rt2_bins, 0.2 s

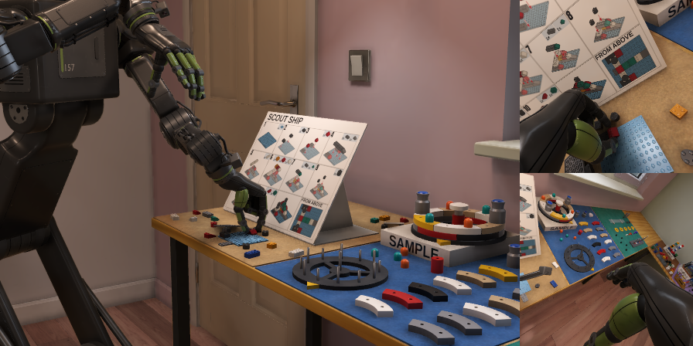R 492 -166 347, 0 0 -100, 100 0 0, 96, tips 15 -12 123, 21 106 124, 4 106 125, -13 107 122, -28 104 102. L 533 73 23, 8 -3 -100, -46 -89 -1, 10, tips 15 -30 124, 16 -64 126, 7 -45 63, -10 -43 56, -22 -42 51. Base. Camera 1265 -1253 416, -47 87 -17, 88 47 -1

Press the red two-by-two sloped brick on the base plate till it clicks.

0 128 128 128 128 128 128 0 128 128 128 128 128 128 128 128 128 128 128 128 128 128 128 126 124 133 133 139 128 226 128 128 128 127 127 128 128 128 132 128 129 131 128 129 130 128 128 128
